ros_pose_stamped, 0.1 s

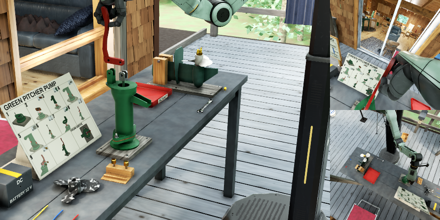R 616 544 1271, 6 28 -96, 100 0 6, 1, tips 25 42 129, 24 71 130, 8 54 76, -14 52 67. Base. Camera -402 2272 1761, 38 -84 -38, -91 -41 1
pose: {position: {x: 0.6162, y: 0.5441, z: 1.2710}, orientation: {x: -0.697, y: -0.702, z: -0.122, w: 0.077}}
gripper: {position: 0.0014}
thumb: {thumb_x: 0.0248, thumb_y: 0.0421, thumb_z: 0.1287}
index: {index_x: 0.0242, index_y: 0.0714, index_z: 0.1300}
middle: {middle_x: 0.0078, middle_y: 0.0539, middle_z: 0.0762}
ring: {ring_x: -0.0136, ring_y: 0.0517, ring_z: 0.0671}
base: {forward: 0.0000, left: 0.0000, turn_left: 0.000}

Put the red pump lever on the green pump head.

pose: {position: {x: 0.6147, y: 0.5385, z: 1.2655}, orientation: {x: -0.688, y: -0.706, z: -0.144, w: 0.090}}
gripper: {position: 0.0000}
thumb: {thumb_x: 0.0273, thumb_y: 0.0600, thumb_z: 0.1196}
index: {index_x: 0.0271, index_y: 0.0553, index_z: 0.1208}
middle: {middle_x: 0.0078, middle_y: 0.0540, middle_z: 0.0761}
ring: {ring_x: -0.0136, ring_y: 0.0518, ring_z: 0.0670}
